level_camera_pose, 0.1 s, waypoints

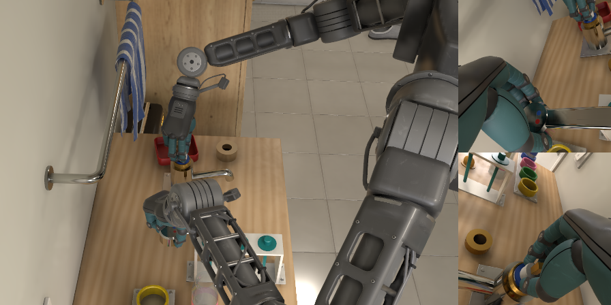R -59 1031 1093, 1 100 -4, -32 -3 -95, 16, tips 17 31 124, 24 62 126, 6 62 125, -10 43 55. L -66 949 774, 0 100 0, 62 0 -78, 36, tips 16 -20 124, 24 -70 125, 6 -70 125, -10 -43 56. Base. Camera 1155, 4 68 73, 100 -5 0
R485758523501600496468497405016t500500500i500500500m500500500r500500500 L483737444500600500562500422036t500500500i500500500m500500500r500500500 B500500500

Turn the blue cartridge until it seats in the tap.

R485758523501600497468497405001t499502500i500498500m500499500 L484737444500600500563500422021t504466489i497519494m500516494r500501500
